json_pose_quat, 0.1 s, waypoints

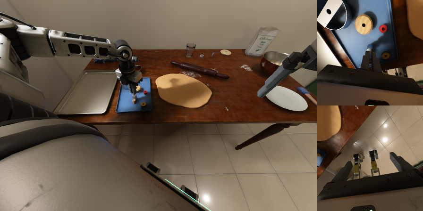R 378 -141 1054, 0 0 -100, 0 -100 0, 110. L 387 359 832, -1 0 -100, 5 -100 0, 7. Head 30 52. Camera 105 38 1224, 53 31 -78, 51 -86 0
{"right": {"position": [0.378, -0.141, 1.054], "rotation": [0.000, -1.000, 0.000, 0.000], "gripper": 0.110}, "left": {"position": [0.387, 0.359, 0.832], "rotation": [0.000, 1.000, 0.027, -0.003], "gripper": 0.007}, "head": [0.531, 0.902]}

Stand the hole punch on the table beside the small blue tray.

{"right": {"rotation": [0.000, -1.000, 0.002, 0.000]}, "left": {"position": [0.387, 0.358, 0.851], "rotation": [-0.001, 1.000, 0.027, 0.002], "gripper": 0.000}, "head": [0.528, 0.902]}
